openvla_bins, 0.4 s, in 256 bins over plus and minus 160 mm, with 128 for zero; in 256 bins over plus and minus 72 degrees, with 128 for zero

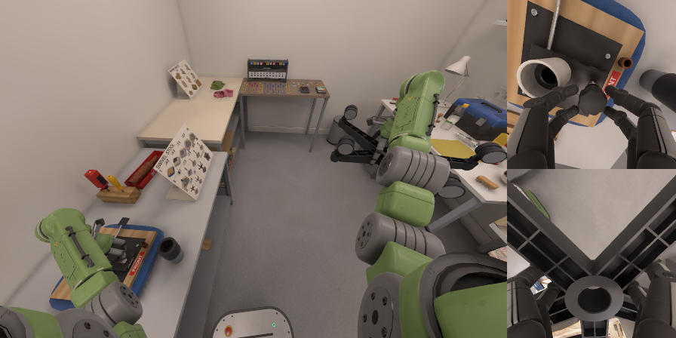R 492 -62 675, 0 70 72, 43 -65 63, 118, tips 17 -64 145, 18 70 144, -18 45 146, -18 -40 146. L -534 333 647, 0 71 71, 96 -19 19, 38, tips 19 27 146, 18 -27 146, -18 -27 147, -18 27 146. Base. Camera 1544, 0 -70 -71

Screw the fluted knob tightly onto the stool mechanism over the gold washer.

128 128 128 128 128 128 209 128 128 128 128 128 128 128 128 128 128 128 128 128 128 128 127 68 66 78 128 128 128 128 128 128 128 128 128 128 128 128 128 128 128
